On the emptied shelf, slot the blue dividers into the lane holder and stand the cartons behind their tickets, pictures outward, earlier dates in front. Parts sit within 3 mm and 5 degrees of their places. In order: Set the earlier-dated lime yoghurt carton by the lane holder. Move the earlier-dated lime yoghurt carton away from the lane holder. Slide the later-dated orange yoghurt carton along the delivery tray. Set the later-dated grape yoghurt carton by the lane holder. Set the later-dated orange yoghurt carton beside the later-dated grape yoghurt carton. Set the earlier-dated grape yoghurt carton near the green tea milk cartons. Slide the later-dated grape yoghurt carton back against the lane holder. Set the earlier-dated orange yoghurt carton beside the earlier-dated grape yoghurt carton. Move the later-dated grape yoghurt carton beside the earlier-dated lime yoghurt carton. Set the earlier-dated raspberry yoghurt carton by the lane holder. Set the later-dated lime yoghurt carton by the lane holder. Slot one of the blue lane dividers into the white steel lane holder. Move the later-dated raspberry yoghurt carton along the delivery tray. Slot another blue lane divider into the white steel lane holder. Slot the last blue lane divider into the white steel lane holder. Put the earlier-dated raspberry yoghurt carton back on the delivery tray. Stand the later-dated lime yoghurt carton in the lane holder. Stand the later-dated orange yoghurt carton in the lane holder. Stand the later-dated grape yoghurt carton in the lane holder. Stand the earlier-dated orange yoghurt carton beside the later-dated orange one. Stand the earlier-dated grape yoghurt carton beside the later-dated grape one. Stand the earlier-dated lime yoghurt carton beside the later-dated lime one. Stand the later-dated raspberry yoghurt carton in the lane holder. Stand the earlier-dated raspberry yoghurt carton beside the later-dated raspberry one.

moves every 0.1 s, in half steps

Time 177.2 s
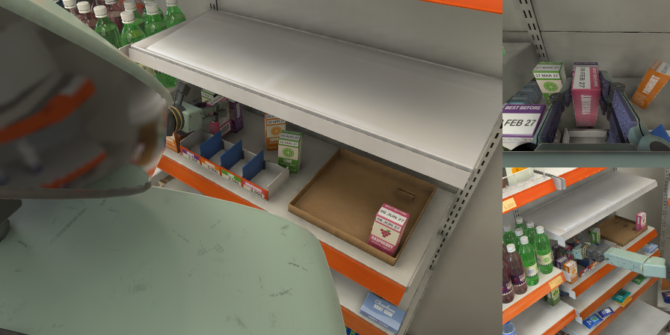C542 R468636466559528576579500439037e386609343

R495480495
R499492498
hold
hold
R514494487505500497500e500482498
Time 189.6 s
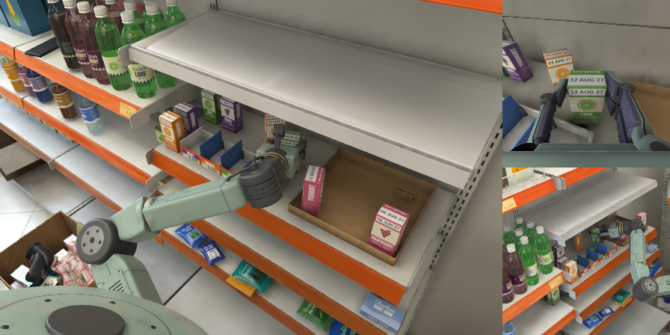C542 R516641431530529591595500468052e415659371

hold
R500496500
R500486500
R498474501502502499500
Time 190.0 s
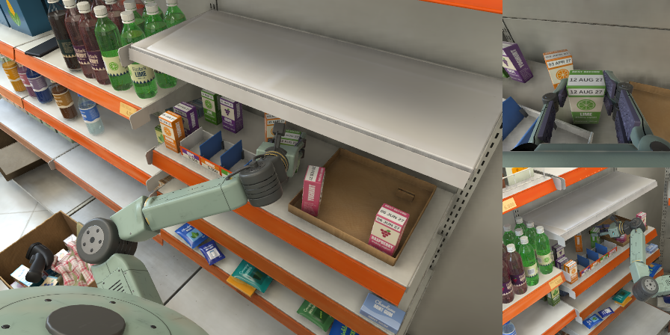C542 R516640431530530591595500468051e415658371

R492464500504506499500
R486462499504508499500
R488474497
R496490499502502499500
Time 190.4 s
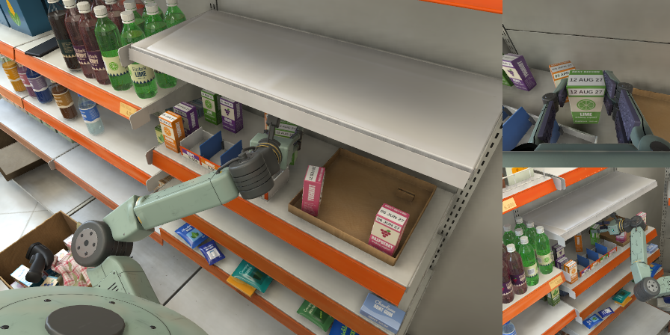C542 R514634430534527590593500464051e413658369

hold
hold
R484490506505504497500
R464480512512510495500
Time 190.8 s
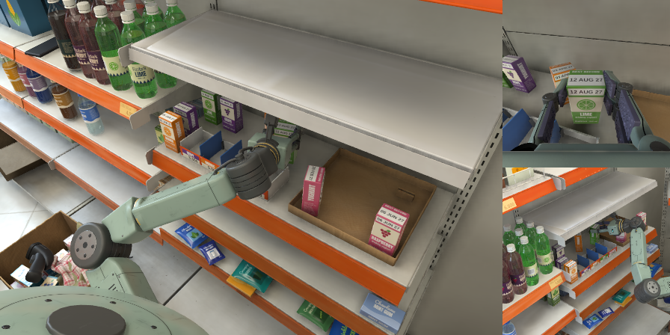C542 R512633431536525590593500463051e412659369

R438468517516518494500
R428460517518522492500
R424456514512522493500
R433460506505520497500
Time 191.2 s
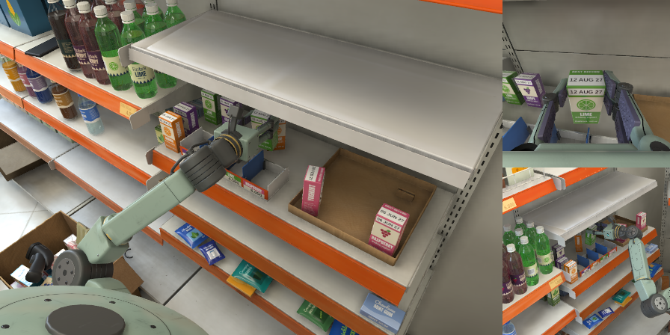C542 R498625434550514585586500449051e400671362

R447472497498518501500
R456490493495514505500
R471510491490512508500
R478526490487510509500
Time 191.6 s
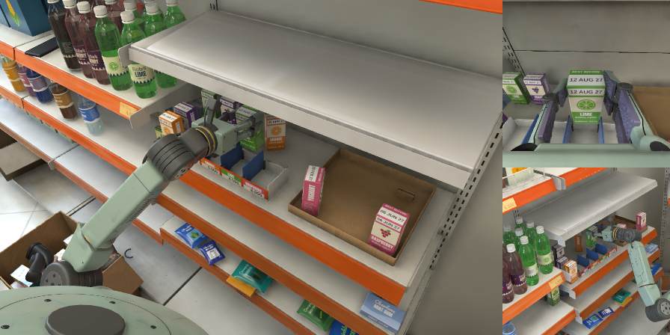C542 R490624433558521579581500441051e395673356

R485542492487508509500
R491552494489504510500
R497556495492502506500
R499552498
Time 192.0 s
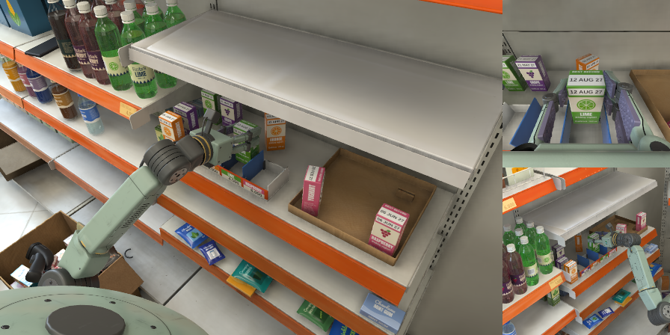C542 R489635432559529575579500438051e393677354

R500540500
R502526500
R500512500
hold
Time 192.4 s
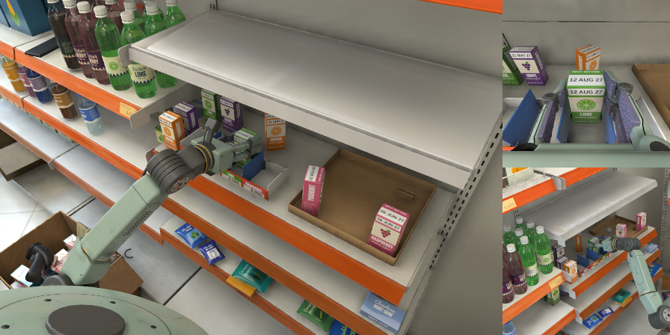C542 R489640432559529575579500438051e392681353

hold
hold
hold
hold
R500500500500500500507
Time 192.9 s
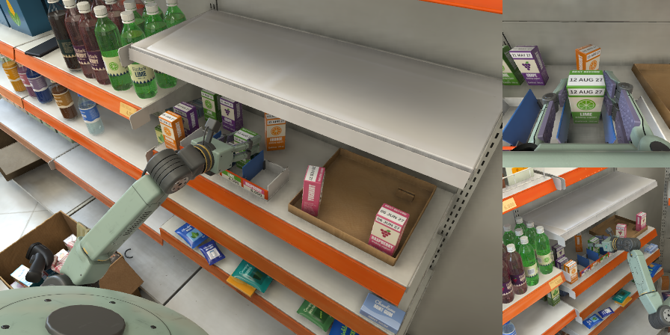C542 R489640432559529575579500438051e392681353

hold
hold
hold
R494496492
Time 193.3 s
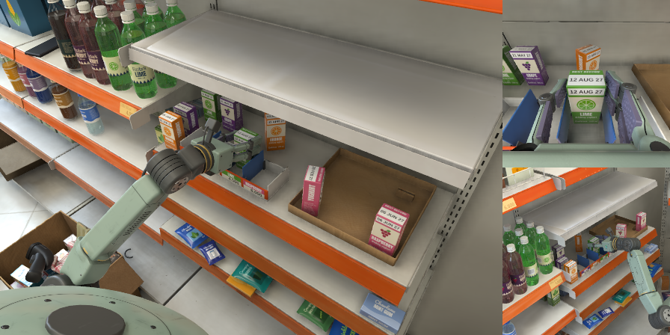C542 R488640432559529575579500438058e392681353

R485486480
R477478469
R475476467500498500500
R483476471500494500504
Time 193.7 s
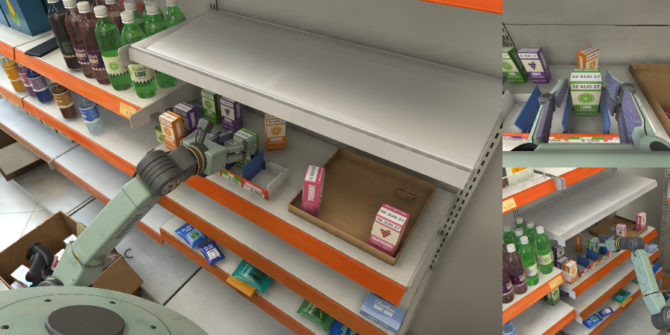C542 R485636426559529576579500439058e390680350

R491476479502490499500
R507476489502484499500
R521478499502476499500
R538482512502470499500
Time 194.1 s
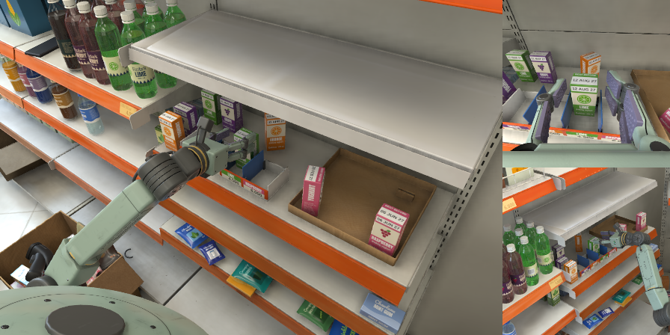C542 R485631424550527582586500448062e390672349

R548488522504466499500
R554496530504462499500
R557500535502462499500
R558504541500462498500
